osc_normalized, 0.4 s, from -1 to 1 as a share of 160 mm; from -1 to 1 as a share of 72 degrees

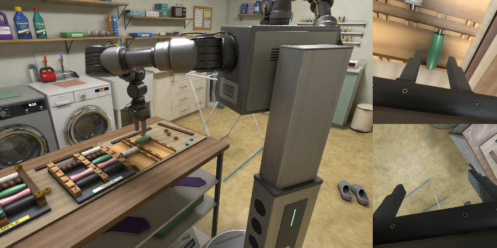R 339 -188 453, 0 0 -100, 0 100 0, 110. L 443 423 94, 0 0 -100, 89 46 0, 44. Base. Camera -610 589 582, 85 -34 -40, -36 -93 1

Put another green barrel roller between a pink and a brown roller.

[0.000, 0.000, 0.000, 0.000, 0.000, 0.000, -1.00, 0.033, -0.040, -0.069, 0.000, 0.000, 0.000, 0.20, 0.000, 0.000, 0.000]
